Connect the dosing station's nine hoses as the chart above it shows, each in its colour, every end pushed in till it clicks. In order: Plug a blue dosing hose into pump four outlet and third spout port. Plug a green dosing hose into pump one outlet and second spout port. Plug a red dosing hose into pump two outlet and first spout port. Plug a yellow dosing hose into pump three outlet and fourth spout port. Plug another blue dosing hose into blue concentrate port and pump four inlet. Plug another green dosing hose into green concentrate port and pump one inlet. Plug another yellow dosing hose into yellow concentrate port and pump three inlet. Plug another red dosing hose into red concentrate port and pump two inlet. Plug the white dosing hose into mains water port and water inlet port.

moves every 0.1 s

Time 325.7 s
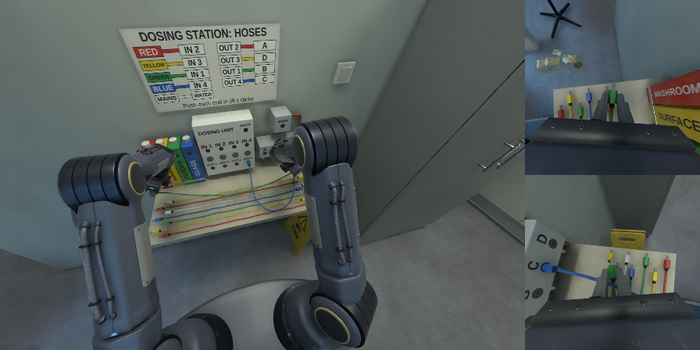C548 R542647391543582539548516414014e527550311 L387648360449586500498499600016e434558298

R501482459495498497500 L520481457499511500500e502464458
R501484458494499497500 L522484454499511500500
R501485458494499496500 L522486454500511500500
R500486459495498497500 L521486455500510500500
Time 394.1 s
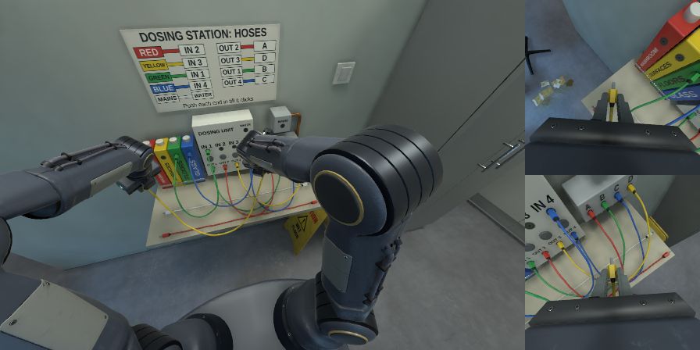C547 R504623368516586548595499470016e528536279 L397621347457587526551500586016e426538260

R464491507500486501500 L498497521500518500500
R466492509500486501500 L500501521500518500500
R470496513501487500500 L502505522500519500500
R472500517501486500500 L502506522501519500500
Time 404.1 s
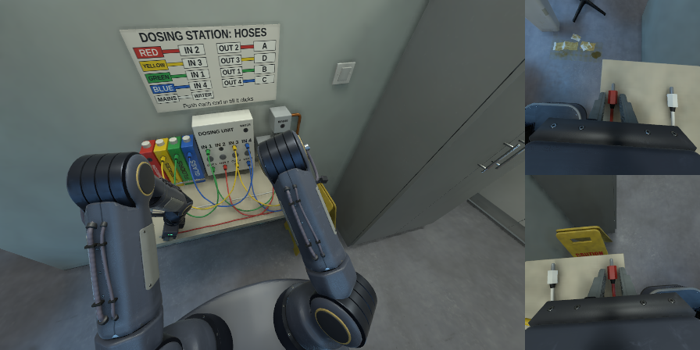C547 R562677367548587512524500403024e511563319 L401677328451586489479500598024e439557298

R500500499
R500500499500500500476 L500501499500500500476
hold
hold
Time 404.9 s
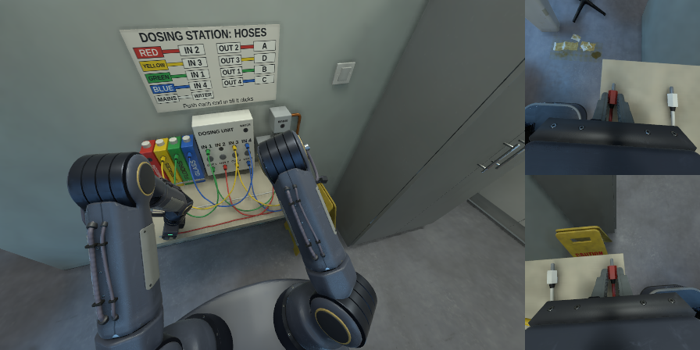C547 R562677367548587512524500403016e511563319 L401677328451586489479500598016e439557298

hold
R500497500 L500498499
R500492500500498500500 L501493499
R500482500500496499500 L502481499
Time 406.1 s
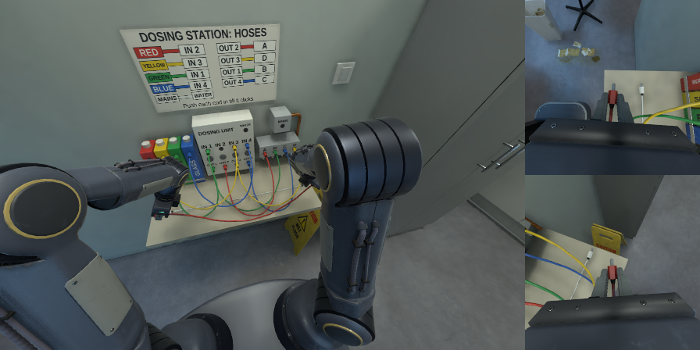C547 R553638365538586534566500425016e529537288 L409638330450586492485500599016e435540273

R468473491500484500500 L502472502500510500500
R462482496500486500500 L490480507500514500500
R456487500500486500500 L482485510500516500500
R453489503500486500500 L478488512500518500500
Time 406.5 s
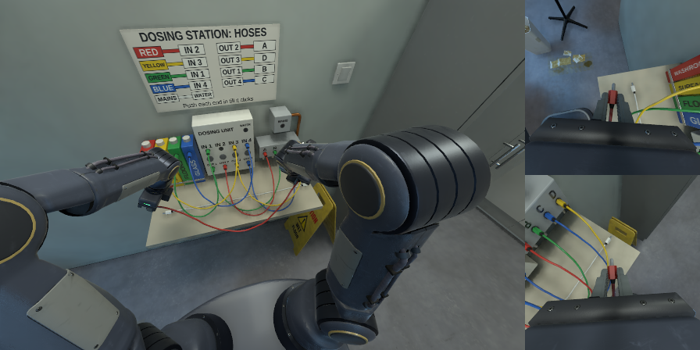C547 R538631364530586540580500440016e534534278 L406630333450587501503500600016e431538265

R452490503500487500500 L477489512501519500500
R453491502500487500500 L478489512501519501500
R454492501500487500500 L478489511500518501500
R453491502500486501500 L478488512500518500500
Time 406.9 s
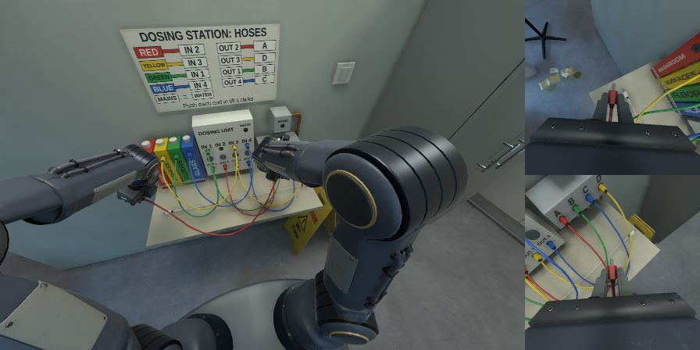C547 R515627366521586546591499459016e530535278 L395625339452586517534500594016e426538260

R454491503500486501500 L478488512500518500500
R454491502500487500500 L479489512501518500500
R454491502500487500500 L480490512501519500500
R454491502500487500500 L484492514500519500500
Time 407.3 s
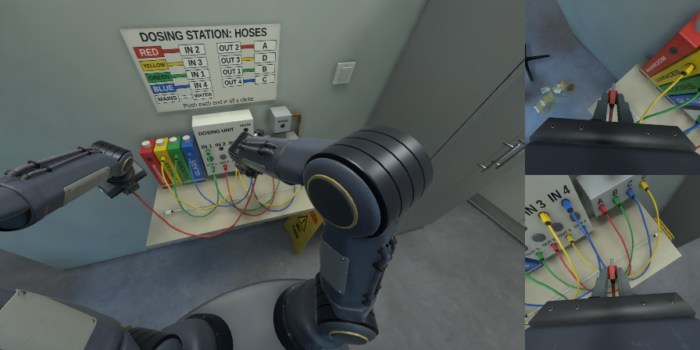C547 R494623367512586549598499478016e526536279 L386620345459586530559500581016e421538256

R454492503500486501500 L488496517500519500500
R455493505500486501500 L494501521500518500500
R457494507500486501500 L499504524500519500500
R462499514500487500500 L502506526500519500500
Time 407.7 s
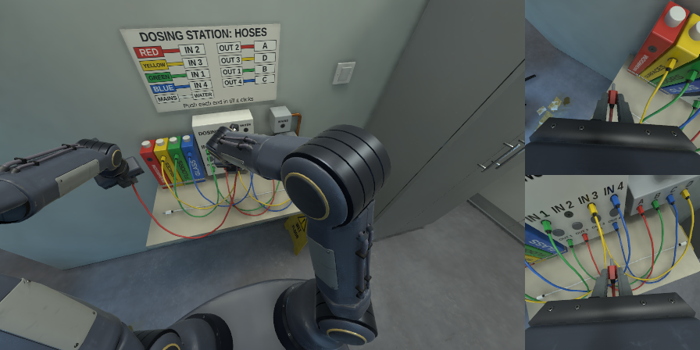C547 R477621370502586550600500496016e520538283 L383621353468587538576500564016e418540260

R467504522500487500500 L502507526501519500500
R472509530500487501500 L503508526501519500500
R475511535501487501500 L503508526500519500500
R480511535501489501500 L502507526500516500500
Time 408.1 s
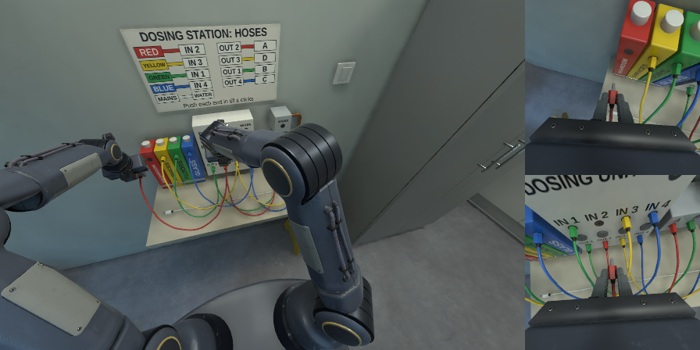C547 R463625384492587549598499517016e514545295 L384625366482587546593500537016e412545267

R483510534500491501500 L501507527501514500500
R488508530500494500500 L500505526501510501500
R492506526501496500500 L498504524500506501500
R496502517 L498502516
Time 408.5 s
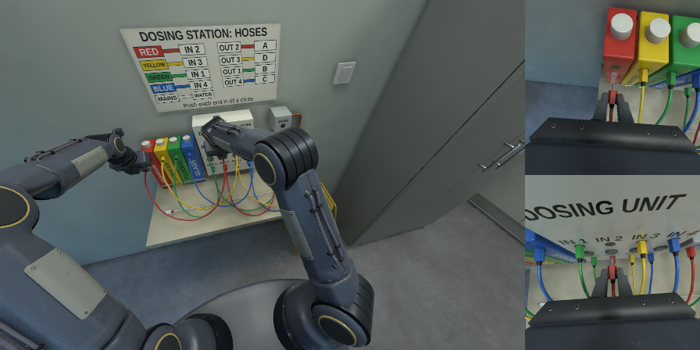C547 R458628395488587549597499525016e511553307 L383628376487586549597500526016e408551275

R498500510 L499500510
L500499504
hold
hold
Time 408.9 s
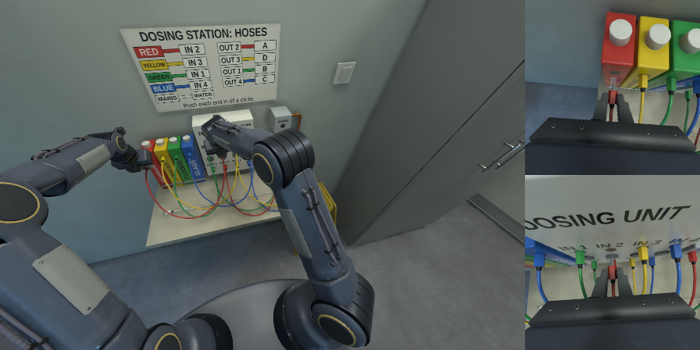C547 R457629398487586549597500526016e510555309 L383628379487586549597500525016e408553278

hold
hold
hold
hold
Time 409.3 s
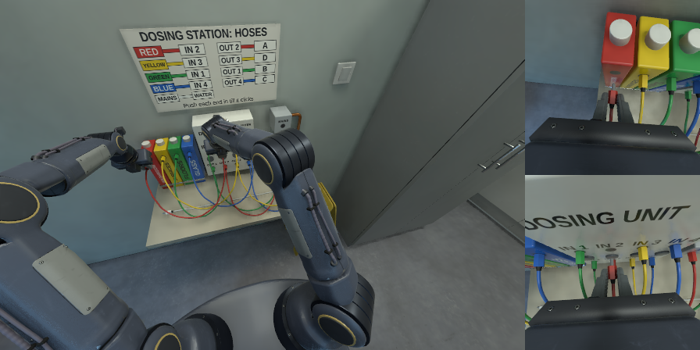C547 R457629398488586549597500525016e510555309 L383628379487586549597500525016e408552278

hold
hold
R501500500 L501498501
R500500502499500500500 L501498503499501499500
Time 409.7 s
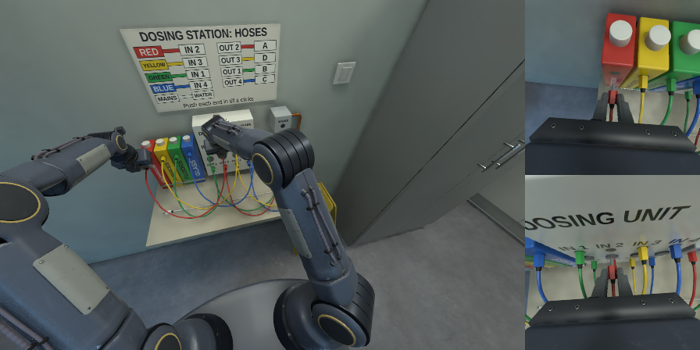C547 R457629398488586549597500525016e510555309 L383628380487586549597500525016e408553278

R500500503 L501499504499502499500
R500499503 L500500504
R500498503 L500499504
R500499504 L500499504
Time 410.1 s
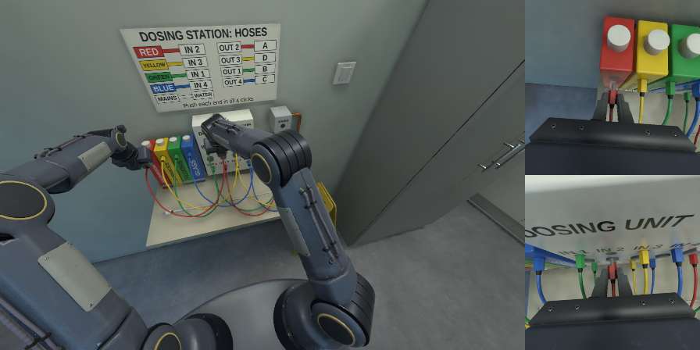C547 R456629400488587548597500525016e509557311 L382628381489587548597499524016e407554280

R500499504 L500499505
R500499504 L499499504
R501499504 L499498503
R501499503 L499498502
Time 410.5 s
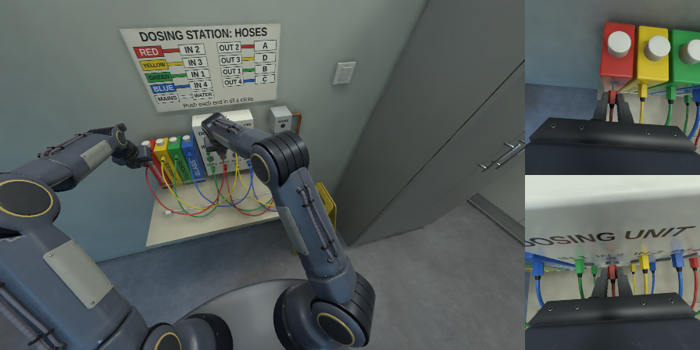C547 R456629402488587548597500525016e509558312 L382628384489587548597499524016e407556282

R500498501 L501498501
R499498500 L503498501
R499499500 L503499501
R499500500 L502500501
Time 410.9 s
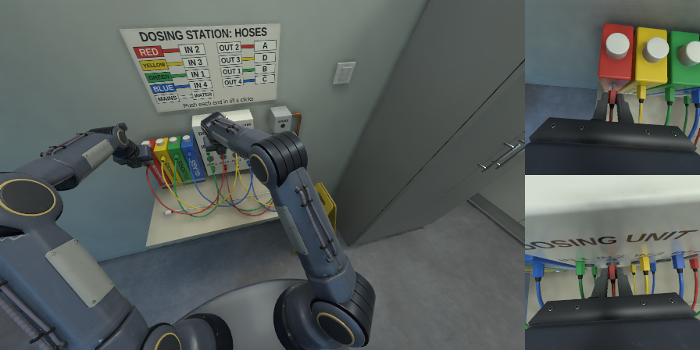C547 R455629403488587548597500525016e508559313 L382628384489587548597500524016e407556282

R500501500 L500500501
R501501502500500501500 L499500502
R501500504 L499499503
R500499505 L500498504
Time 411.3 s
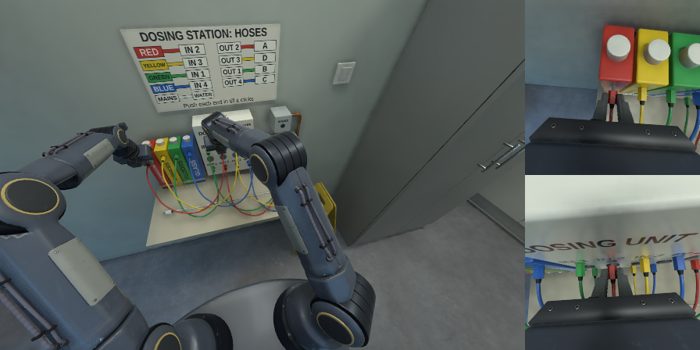C547 R455629404487587548597500525016e508560314 L381628385489587548597499524016e407557284

R500499506 L500498506
R499499506 L500498506
R499499507 L500498506
R499500509 L499498508
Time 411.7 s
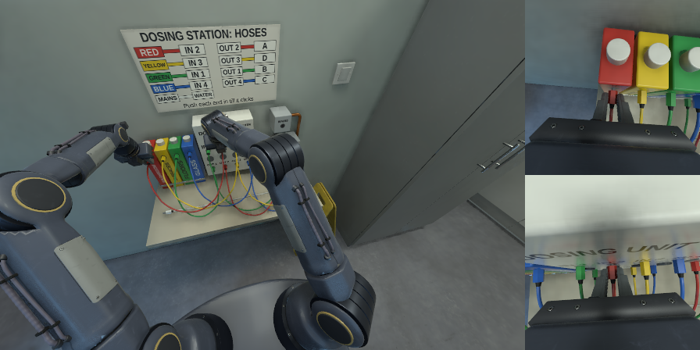C547 R455629406488587547597500525016e507562316 L381628387489588547597500524016e407558286

R498500509 L499499509
R499500507 L499499509
hold
hold
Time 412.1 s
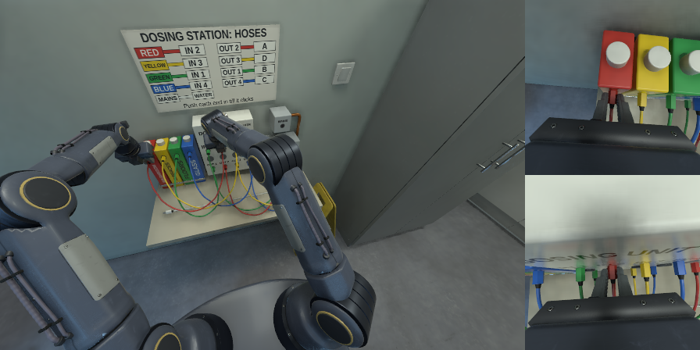C547 R454629407488588547597500525016e507563317 L380628389489588547597499524016e407560288

L500498505
R499500506502500501515 L500498504502500501514
R500500504502500501512 L500498503501500501512
R500499502 L501498501
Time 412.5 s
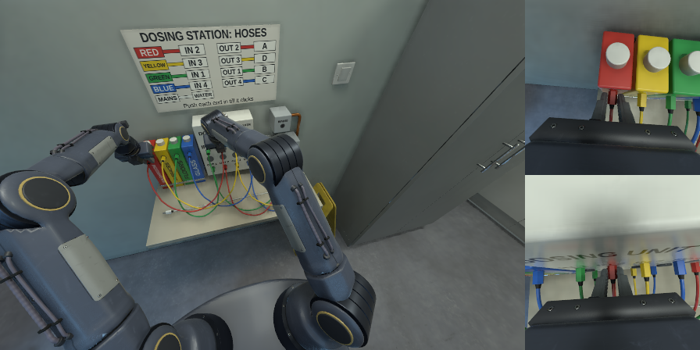C547 R455629406488587547597500525016e507563316 L381628389488587547597500524025e407559287

R501498500 L502497499
R502495495 L502494493501500500500
R504487487501501500500 L504486486501498500500
R507481481500503500500 L506481481501495500500
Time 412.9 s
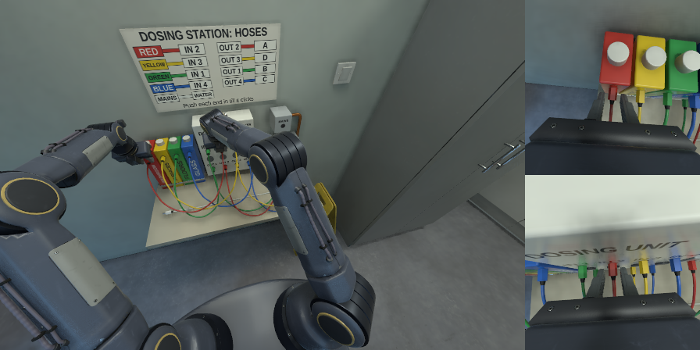C548 R455626404488587548597500524028e508559312 L381626385488587548597500525028e408556283

R513479478500507500500 L507478474500491500500
R521480479500510500497 L507479468500487500494
R532486483500512500500 L506485464500485500500
R543494489500514500500 L505492461499484500489
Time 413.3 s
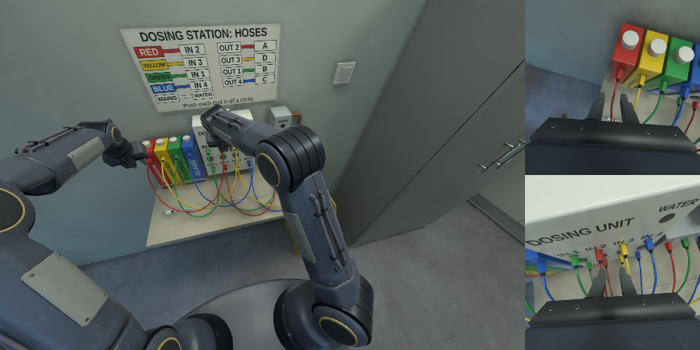C547 R466618395496586550600500508025e512551304 L384618371478587545590499544028e413547272

R552502495500515500500 L504499460499483500500
R556506499500516500495 L504503459500483501483
R558507500499516500500 L504505458500483501500
R558506500500515500497 L503504458500483500497
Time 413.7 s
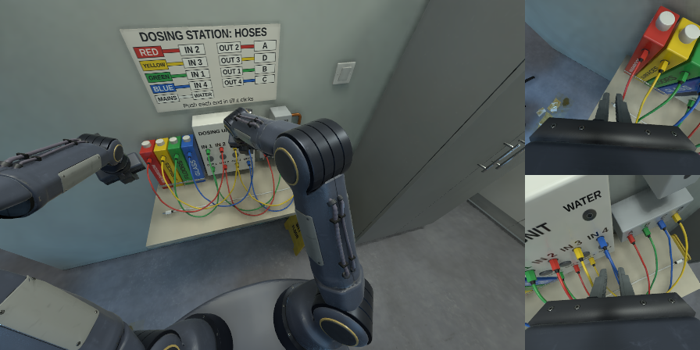C547 R490621395507587549599501485017e519545300 L385619353467587538575500566005e418540261

R557506500500515500500 L503504460499484500500
R557507500500516500497 L501506462499484500494
R559507500500516499500 L496511466500483500500
R556506499500515499497 L490515474500483500500
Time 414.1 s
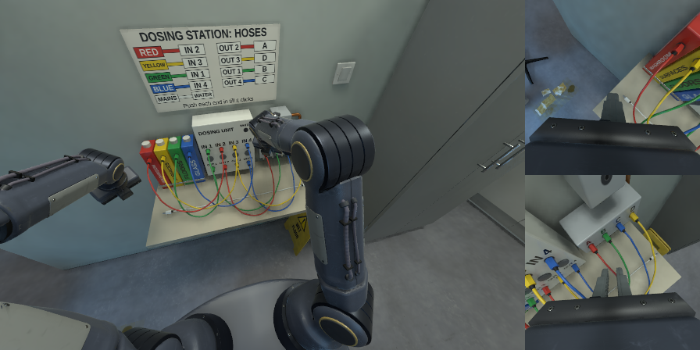C547 R514624395519586547593500462011e525543298 L383623338459587529557500582000e420538252

R556507499500515500500 L484521484499484500500
R556507500500515500500 L480526492499484500500
R558507500500516500500 L481530499500483500500
R558507499500516500497 L485533504500483500500
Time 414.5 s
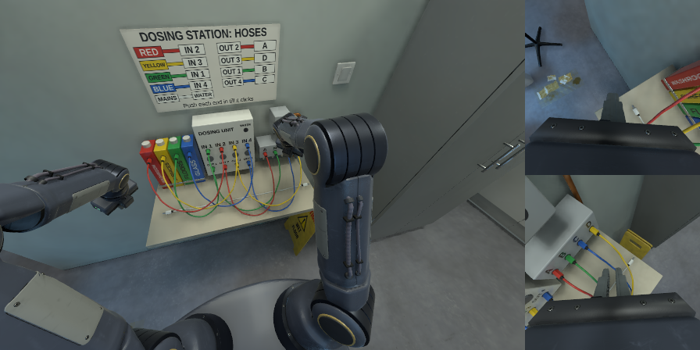C547 R539627395529587541582501442006e529542300 L376635336454587517535500594000e421539261

R556507499500515500500 L489534509500484500500
R557507499500516500500 L491536512500484500500
R551510499500515500500 L493536514501484500500
R546515500500515499500 L493536513501484501500e501526544
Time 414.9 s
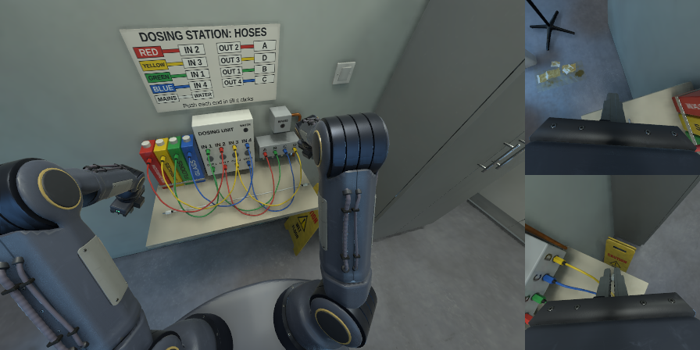C547 R562632394537587533566500425006e533544304 L371651342451587505511500599000e423548281

R535525502500515499500 L494536513500484501500
R525535503500515500504 L496536513500484500500
R515545504500515500504 L502532513500485500500
R507550505500515500504 L510526512501486500500
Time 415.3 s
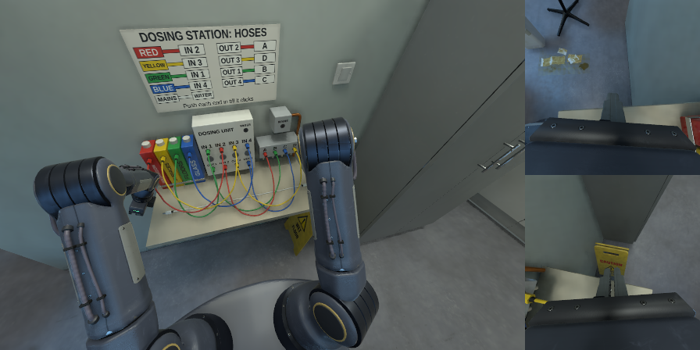C547 R571646396543587525550500413006e530553316 L370665347450587494490501599000e424561297

R501551504500515500504 L520519510501488500500
R496547503501514500504 L529512509500492500500
R486538499501512500504 L534505509500496500500
R477529495500510500512 L535502508500498500522
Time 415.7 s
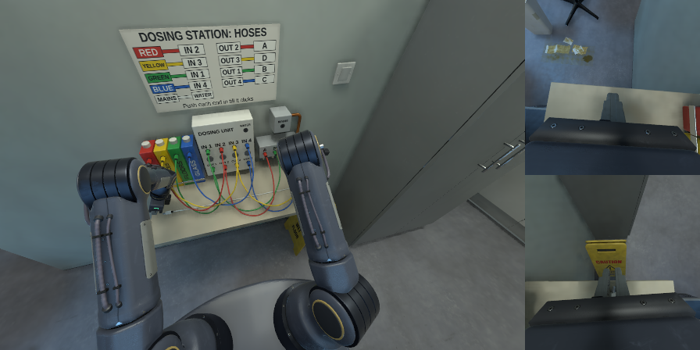C548 R568668397548587514528500404010e522568328 L384671352452587488476500597000e430566304

R471517493500506500500 L532501507
R472508493500503500508 L526500506500500500524
R479502494 L517499504
R488500496 L510499501
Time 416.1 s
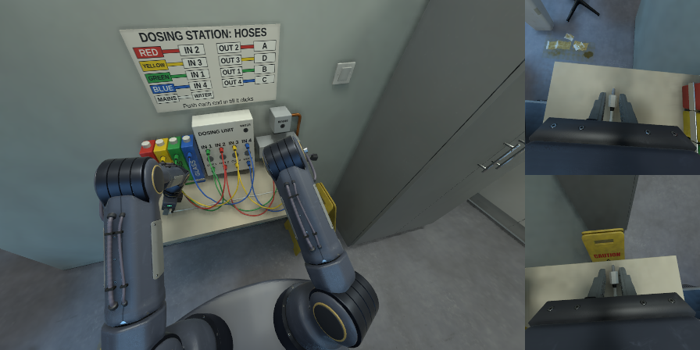C548 R558672395549586512524500403024e514572328 L393671354452587488476500597024e437567306

R495500498
R498499499
R499499499 L500500500
hold
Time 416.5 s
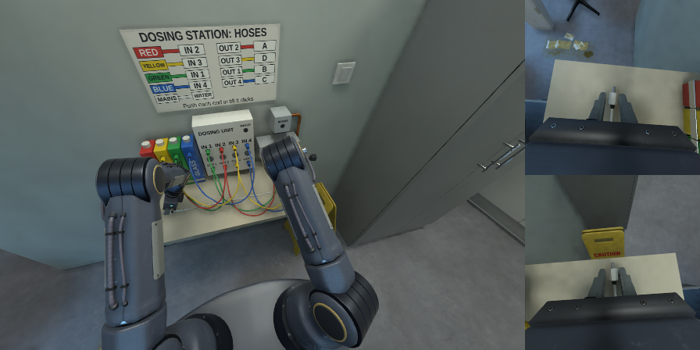C547 R557672394549587512524500403024e513572327 L394672354452587488476500597024e437567306

hold
hold
R499502498500501500500 L501502500
R498506498 L502506501
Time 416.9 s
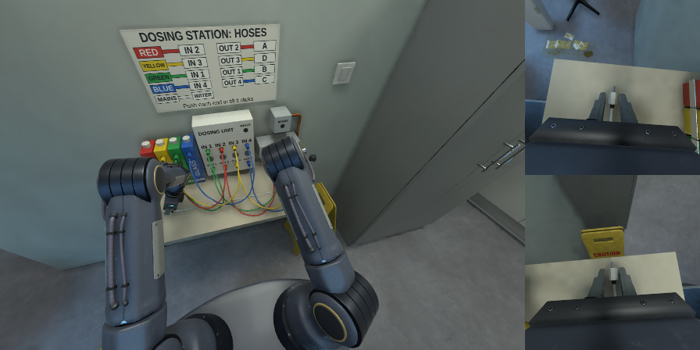C547 R556673394549587511523500403024e513573328 L394672355452587488476500597024e437567306

R498508498 L503510501
R498509498500501500500 L502511500
R499507498 L501508499
R500505499 L500505499
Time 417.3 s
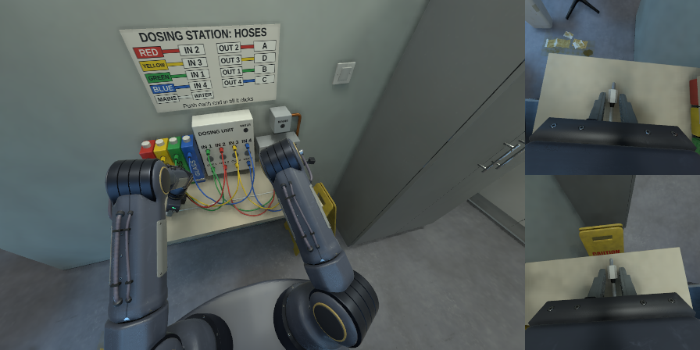C548 R556676394549587511522500402024e512575329 L395677355452587488476500597024e438570308

hold
hold
R500499499500500499476 L500500500500500500476
hold
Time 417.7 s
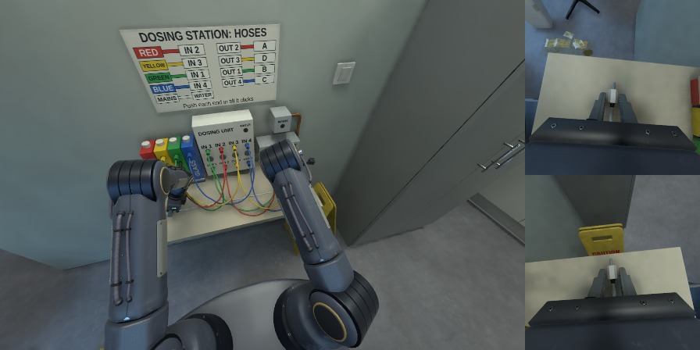C547 R556677394549587511522500402024e512576329 L395677355452587488476500597024e438570308

hold
hold
hold
R500500499
